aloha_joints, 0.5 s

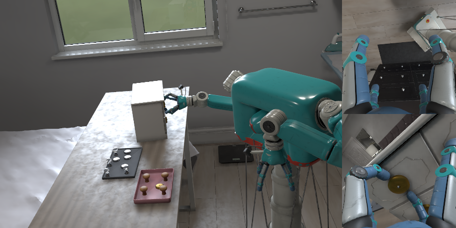R joints -44 17 58 114 110 -20 113, 171 -729 177, 85 -53 0, -5 -9 -100, 46, tips 0 -30 111, 93 0 112, 0 30 111, -94 0 110. L joints 67 68 -40 126 -79 108 -17, 374 253 249, 0 2 -100, 0 -100 -2, 126, tips 0 73 123, 73 0 123, 0 -73 123, -73 0 123. Torso joints 489. Base. Camera 1284 1073 1065, -49 -77 -41, -81 58 -11
[1.164, 1.179, -0.699, 2.202, -1.386, 1.878, -0.294, 1.00, 0.000, 0.073, 0.123, 0.073, 0.000, 0.123, 0.000, -0.073, 0.123, -0.073, 0.000, 0.123, -0.760, 0.292, 1.009, 1.998, 1.926, -0.344, 1.971, 0.36, 0.000, -0.030, 0.111, 0.093, 0.000, 0.112, 0.000, 0.030, 0.111, -0.094, 0.000, 0.110, 0.489, 0.000, 0.000, 0.000]

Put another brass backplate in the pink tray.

[1.166, 1.177, -0.700, 2.201, -1.386, 1.879, -0.292, 1.00, 0.000, 0.073, 0.123, 0.073, 0.000, 0.123, 0.000, -0.073, 0.123, -0.073, 0.000, 0.123, -0.769, 0.310, 0.998, 1.995, 1.917, -0.332, 1.992, 0.13, 0.000, -0.024, 0.111, 0.096, 0.000, 0.109, 0.000, 0.022, 0.111, -0.097, 0.000, 0.108, 0.489, 0.000, 0.000, 0.000]
